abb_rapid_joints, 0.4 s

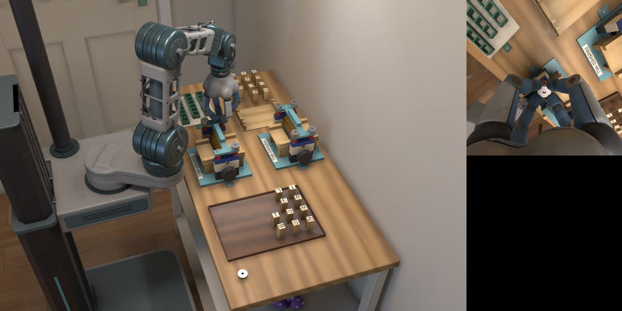R joints 32 -73 2 120 0 58 126, 432 112 138, 0 0 -100, 9 -100 0, 20, tips 0 -19 157, 19 0 157, 0 20 156, -20 0 156. Torso joints 589. Base. Camera 52 -1112 1141, 24 70 -68, 95 -32 0
MoveAbsJ [32.1,-73.0,1.9,120.1,0.0,58.2,126.0], vmax, fine, tool0;
g_MoveTo 19.8;
Set_thumb [0.0,-19.1,156.5];
Set_index [19.2,0.0,156.7];
Set_middle [0.0,19.7,156.4];
Set_ring [-19.5,0.0,156.5];
Set_torso [588.6];
Set_base [0.0,0.0,0.0];

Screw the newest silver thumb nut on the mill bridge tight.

MoveAbsJ [33.5,-74.9,2.6,119.0,0.4,58.5,167.8], vmax, fine, tool0;
g_MoveTo 25.2;
Set_thumb [0.0,-22.5,156.8];
Set_index [23.0,0.0,157.1];
Set_middle [0.0,23.3,156.8];
Set_ring [-22.9,0.0,156.7];
